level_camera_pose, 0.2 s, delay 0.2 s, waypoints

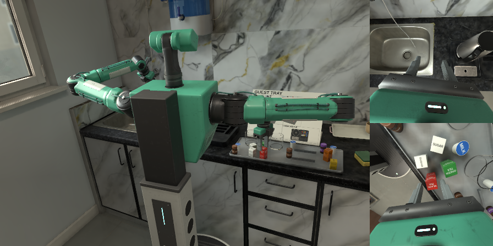R 343 729 1297, 0 100 1, 75 0 66, 46. L -258 459 1777, 24 81 53, 79 15 -59, 56. Base. Camera 804, -4 39 92, 99 10 0
R586682574500600501575500566046 L436615694524581553579515441056 B500500500

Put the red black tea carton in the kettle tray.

R586686574501600500575499567046 L436615694524581553580514441056 B500499500
